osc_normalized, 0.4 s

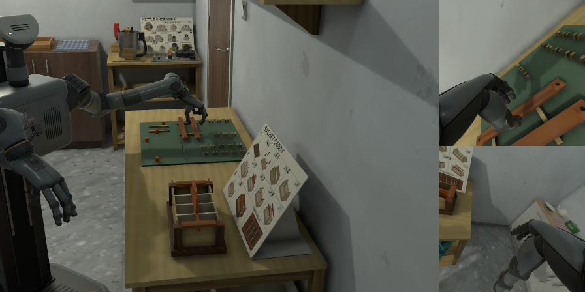R 535 -335 274, 0 0 -100, 100 0 0, 96, tips 17 -13 122, 29 106 123, 6 107 125, -18 107 121. L 222 801 60, 0 1 -100, -78 -63 0, 37, tips 17 -20 124, 26 -73 125, 6 -74 125, -13 -40 67. Base. Camera 1363 -1011 879, -45 80 -40, 87 49 2

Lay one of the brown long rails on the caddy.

[0.000, 0.000, 0.000, 0.000, 0.000, 0.000, -1.00, 0.000, 0.000, 0.000, 0.000, 0.000, 0.000, 0.000, 0.000, 0.000, 0.000, 0.000, 0.000, 0.002, -0.001, -0.150, -0.010, -0.008, -0.001, 0.23, 0.000, 0.000, 0.000, 0.000, 0.000, 0.000, 0.000, 0.000, 0.000, 0.000, 0.000, 0.000, 0.000, 0.000, 0.000]
